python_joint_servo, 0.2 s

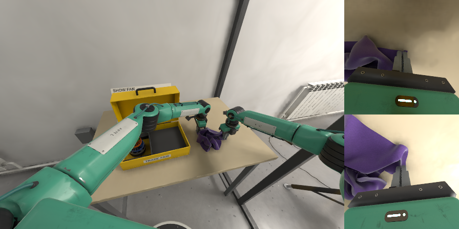R joints 81 33 -100 73 -93 73 15, 695 -235 14, 0 0 -100, 44 -90 0, 2. L joints 81 -5 -103 41 93 -75 -25, 723 -54 14, 0 0 -100, 95 31 0, 2. Torso joints 629. Base. Camera 138 16 630, 75 15 -64, 20 -98 0
right.servo_j([1.413, 0.576, -1.749, 1.270, -1.621, 1.276, 0.262])
right.gripper.move(0.002)
left.servo_j([1.406, -0.093, -1.801, 0.711, 1.625, -1.302, -0.443])
left.gripper.move(0.002)
torso.move(0.629)
base.move(0.000, 0.000, 0.000)

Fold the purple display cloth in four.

right.servo_j([1.445, 0.592, -1.737, 1.303, -1.610, 1.312, 0.267])
right.gripper.move(0.005)
left.servo_j([1.439, -0.067, -1.783, 0.766, 1.623, -1.330, -0.435])
left.gripper.move(0.005)
